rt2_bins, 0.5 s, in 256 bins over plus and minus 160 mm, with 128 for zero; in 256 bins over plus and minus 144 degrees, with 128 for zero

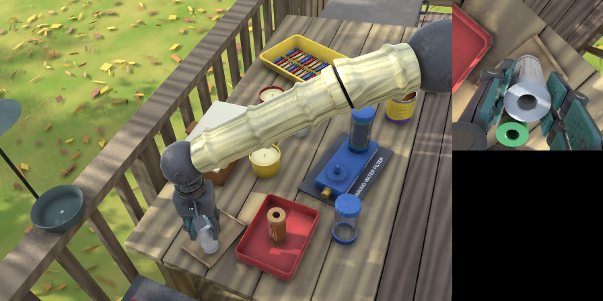R 997 -230 107, 0 -1 -100, 98 -20 0, 39. Base. Camera 908 304 889, 0 -70 -71, -98 14 -14

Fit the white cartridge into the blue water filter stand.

0 121 125 210 128 128 176 188 128 128 128
